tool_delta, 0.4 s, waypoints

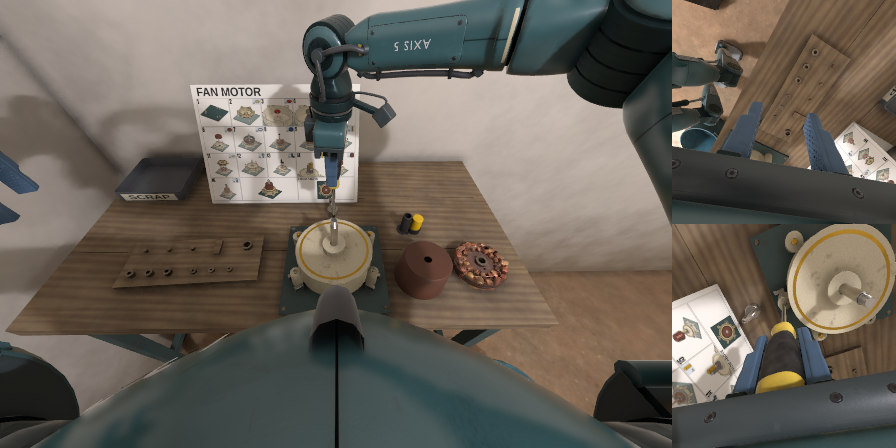R -6 299 380, 0 100 0, -10 0 -99, 29. L -388 196 205, 0 100 0, -34 0 94, 44. Base. Head 0 50. Camera 492, 0 77 64, 100 0 0

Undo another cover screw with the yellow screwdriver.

R501499501500500610471 L500500500 B500500500
